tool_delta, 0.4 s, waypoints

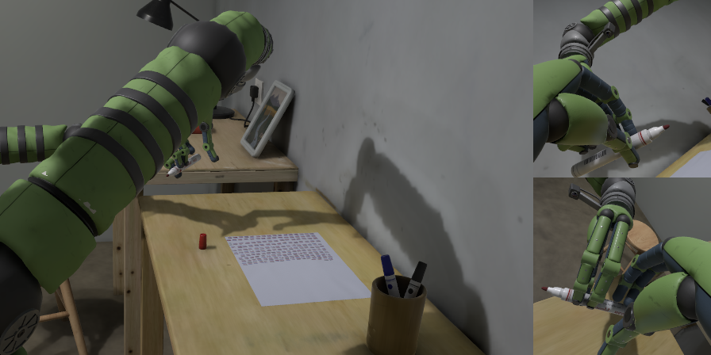R -111 347 1247, 2 100 -1, -83 2 56, 53, tips 15 7 146, 23 74 144, 6 74 144. L -157 377 1226, 83 46 -32, -41 89 22, 11, tips 14 -28 146, 24 -54 144, 6 -54 144. Camera 528, 2 30 95, 100 -7 0

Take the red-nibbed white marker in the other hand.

R516446522489496535501t500500500i500500500m500499500 L499500499502502491489t504471497i497517492m499511495
